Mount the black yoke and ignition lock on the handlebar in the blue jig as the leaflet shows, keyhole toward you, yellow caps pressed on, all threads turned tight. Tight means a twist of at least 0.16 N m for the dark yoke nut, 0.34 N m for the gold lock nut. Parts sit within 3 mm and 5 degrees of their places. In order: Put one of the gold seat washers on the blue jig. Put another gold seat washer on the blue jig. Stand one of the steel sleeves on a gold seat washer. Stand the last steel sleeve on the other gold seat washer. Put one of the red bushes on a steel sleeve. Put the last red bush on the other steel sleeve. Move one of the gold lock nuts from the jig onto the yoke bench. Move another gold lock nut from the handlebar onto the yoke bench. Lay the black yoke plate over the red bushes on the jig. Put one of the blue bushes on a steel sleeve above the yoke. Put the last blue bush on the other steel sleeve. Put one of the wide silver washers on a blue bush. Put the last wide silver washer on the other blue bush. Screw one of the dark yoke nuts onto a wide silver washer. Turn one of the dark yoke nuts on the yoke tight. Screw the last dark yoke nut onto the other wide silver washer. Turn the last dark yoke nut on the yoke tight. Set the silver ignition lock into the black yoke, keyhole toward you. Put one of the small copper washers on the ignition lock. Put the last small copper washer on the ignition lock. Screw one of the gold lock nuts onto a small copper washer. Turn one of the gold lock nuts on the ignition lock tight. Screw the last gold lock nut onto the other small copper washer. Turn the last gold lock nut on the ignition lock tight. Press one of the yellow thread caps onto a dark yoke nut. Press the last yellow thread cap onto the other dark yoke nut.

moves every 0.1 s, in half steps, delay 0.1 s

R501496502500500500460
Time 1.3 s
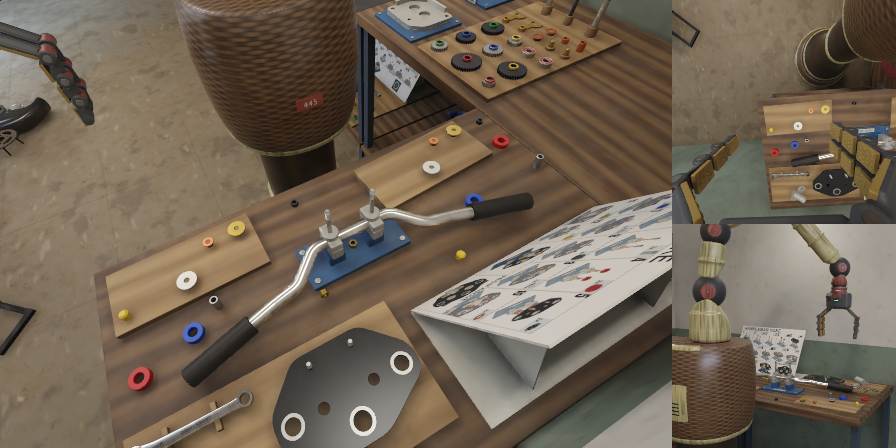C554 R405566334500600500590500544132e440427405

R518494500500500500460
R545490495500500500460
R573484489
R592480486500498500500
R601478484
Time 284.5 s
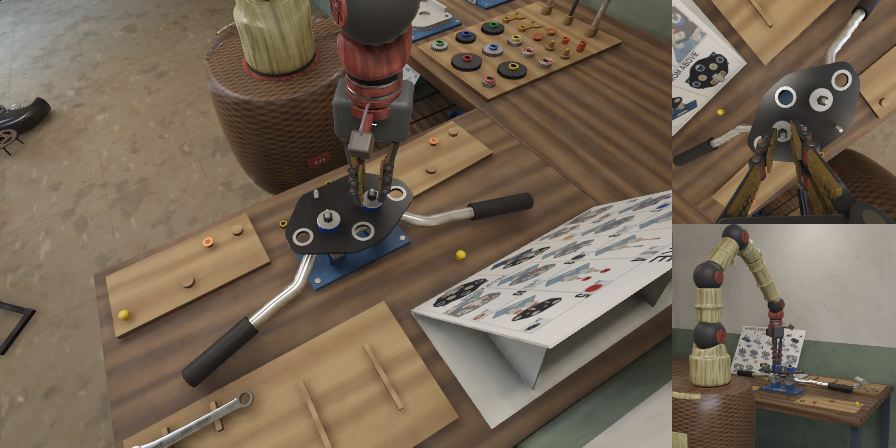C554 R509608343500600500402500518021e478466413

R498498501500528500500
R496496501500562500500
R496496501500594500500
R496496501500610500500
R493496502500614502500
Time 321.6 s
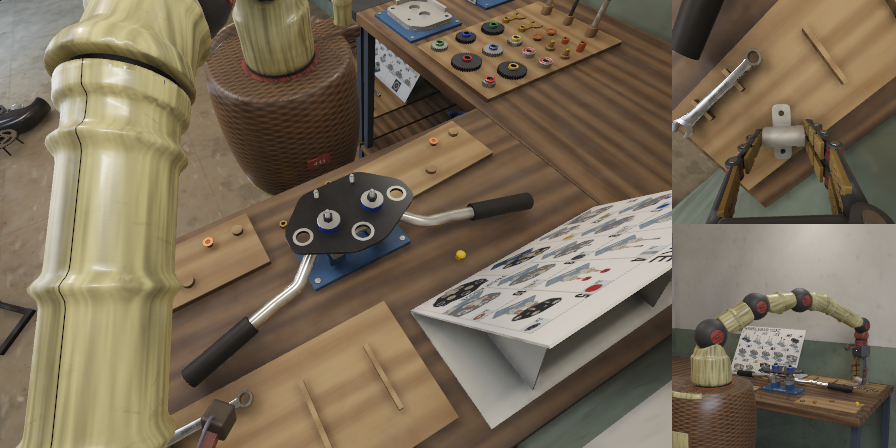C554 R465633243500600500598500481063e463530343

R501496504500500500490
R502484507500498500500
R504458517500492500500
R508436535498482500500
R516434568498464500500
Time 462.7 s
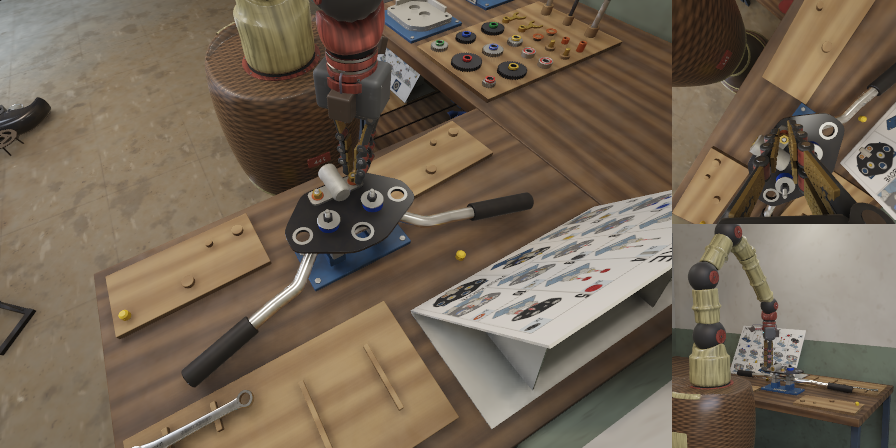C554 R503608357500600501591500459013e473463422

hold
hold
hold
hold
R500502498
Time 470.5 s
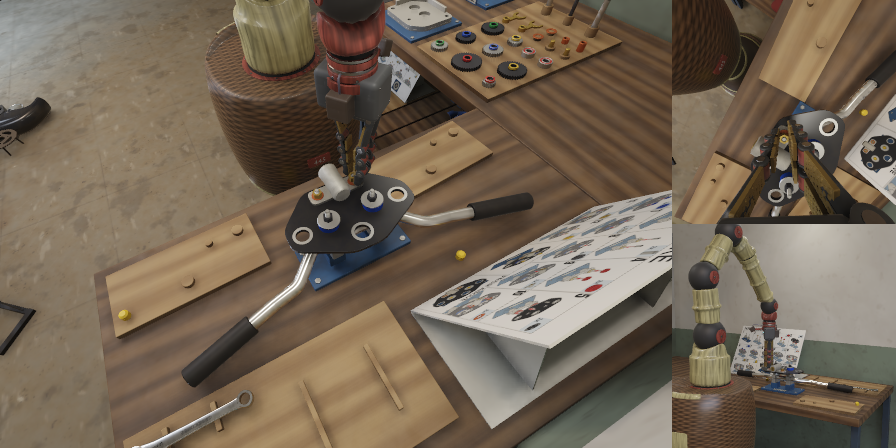C554 R503608357500600500583500445013e474463422

R505496495498600500500
R505496495498594500500
R503496497498560500500
hold
R502496500499504498500
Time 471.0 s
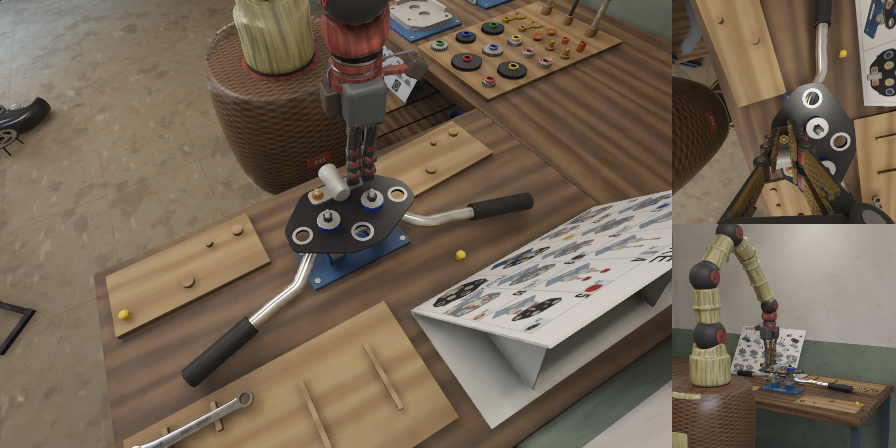C554 R504608356499600500529500404013e474463421

hold
hold
R500498502500500500500
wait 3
R500496500500500500510
R502496500500500498505
R502496500499498498500
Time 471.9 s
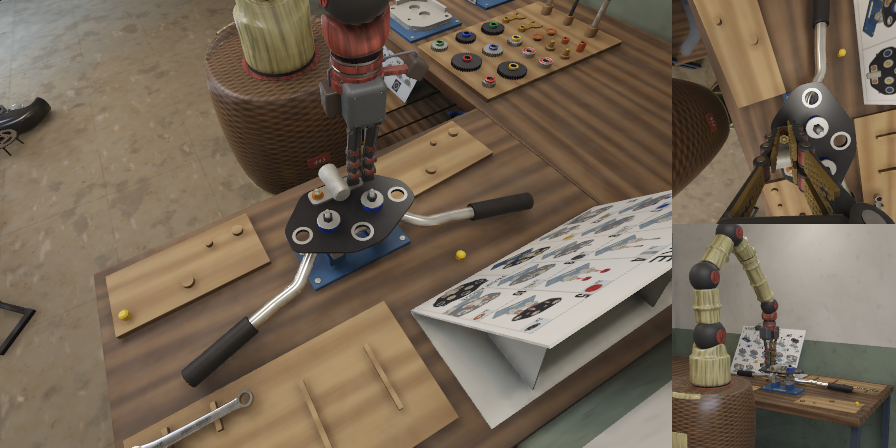C554 R504608356499600500528500404013e474463421

R501496502499488498500
R499496504500456500500
R494498507500424500500
R492498508500406500500
R490498508500402498500
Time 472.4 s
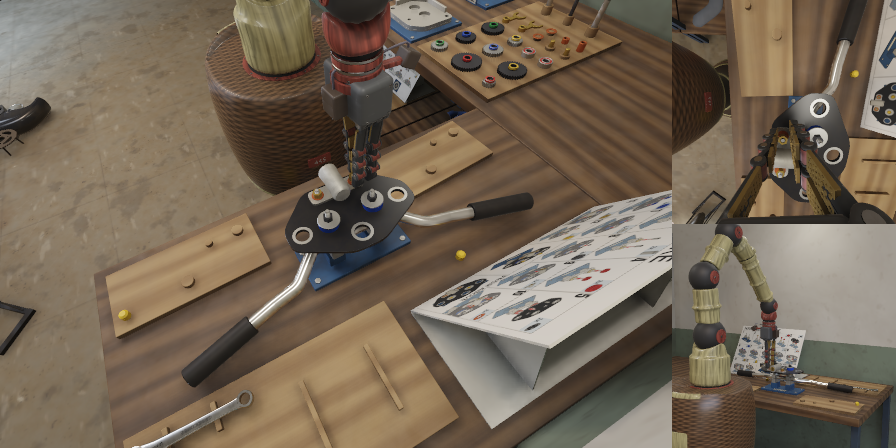C554 R504608356500600500561500421018e474463421

R491498504502402500500
R491498502500408500500
R494496501500440500500
hold
R498496501500496500500
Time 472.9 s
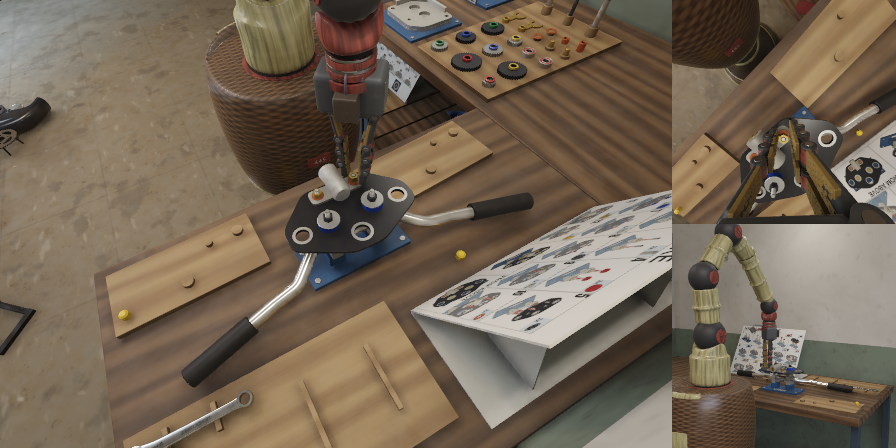C554 R503608357500600500598500479018e473463422

R498498501
hold
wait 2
R498496501500502500490
hold
hold
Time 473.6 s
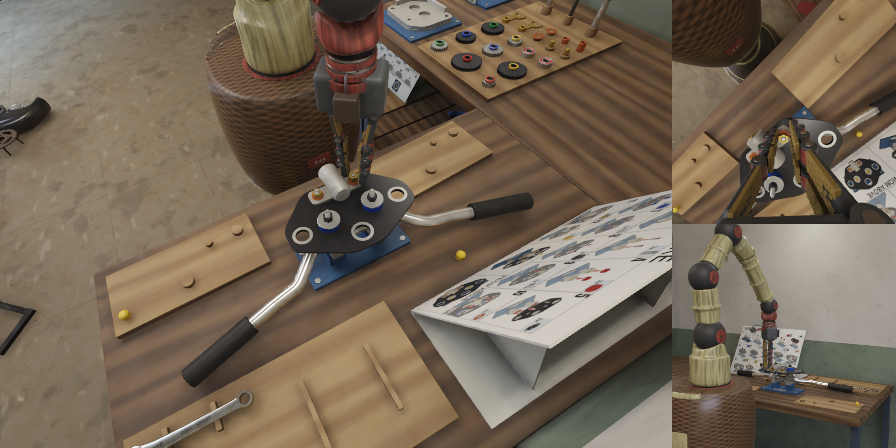C554 R502608357500600500598500479018e473463422

R498498501
R498498501500504500500
R498498501500512500500
R502498500500542498500
R504498499500576500500
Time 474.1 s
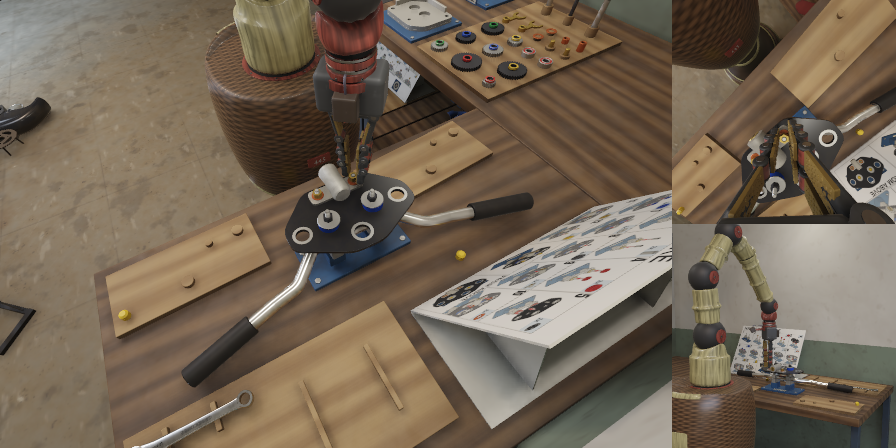C554 R502608357500600500597500475014e473463422

R507498498500596500500
R507498498498598500500
R505498497498598500500
R505496495498592500500
R503496497498560500500
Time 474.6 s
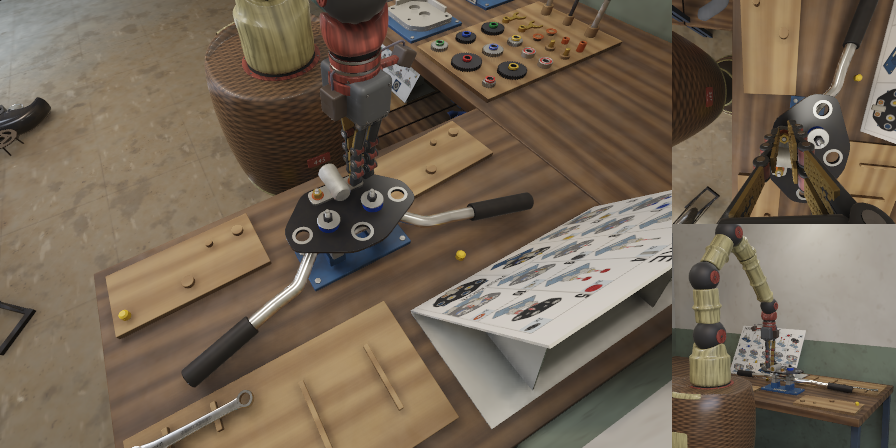C554 R504608356500600500552500415013e474463421

R502496500499524498500
hold
hold
R500498502500500500500
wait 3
R500496502500500500510
R501496502500498500505
R501496502498496500500
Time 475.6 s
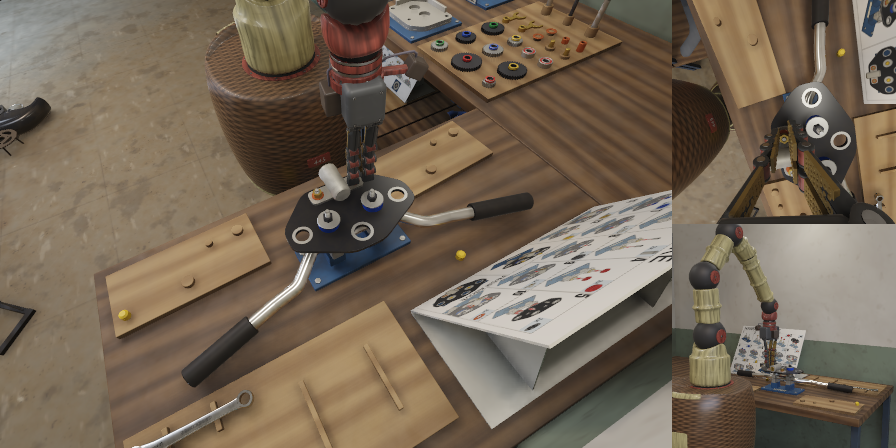C554 R504608356500600500527500404013e474463421

R501496502499488498500
R499496504500456498500
R494498507502422500500
R490498508500404500500
R490498506500402498500
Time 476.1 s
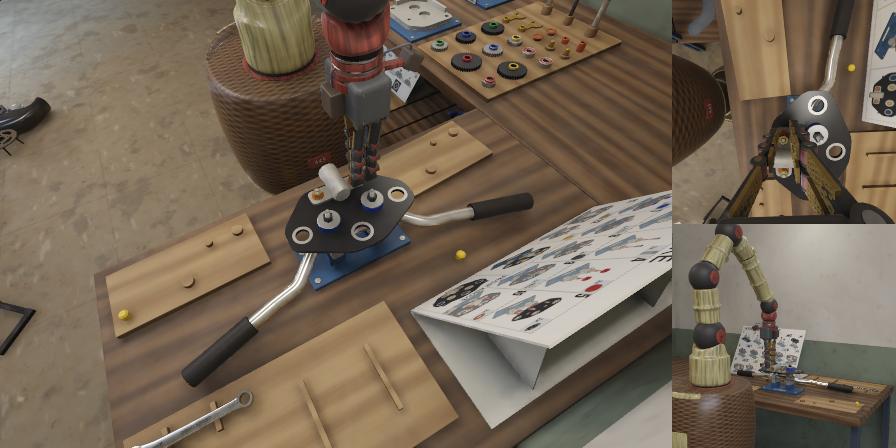C554 R504608356500600500554500416018e474463421

R490498506500402498500
R491498504500408500500
R493498502500440500500
hold
R498496500
